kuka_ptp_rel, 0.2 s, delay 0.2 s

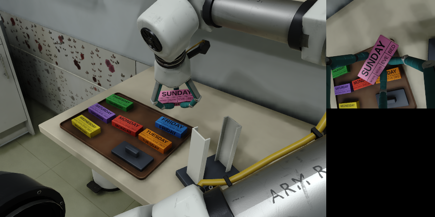R joints 147 45 -109 119 -87 68 44, 579 -73 966, 53 14 -83, -71 -46 -53, 36, tips 0 -33 199, 14 15 197, -14 15 197. Torso joints 169. Camera 50 -319 1337, 72 39 -57, 50 -87 4

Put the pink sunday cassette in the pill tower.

PTP_REL {A1 -0.80, A2 2.72, A3 0.32, A4 -5.93, A5 7.31, A6 7.50, A7 -15.81}
GRIP(21.3)
